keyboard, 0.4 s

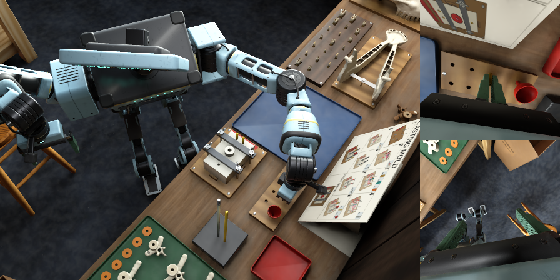R -459 921 515, 0 100 0, -95 0 -32, 110. L 243 1151 477, 0 100 1, -60 1 -80, 6. Base. Camera 1201, -1 85 52, 100 1 0

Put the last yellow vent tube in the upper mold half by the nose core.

L> a26 r35 w12 x6
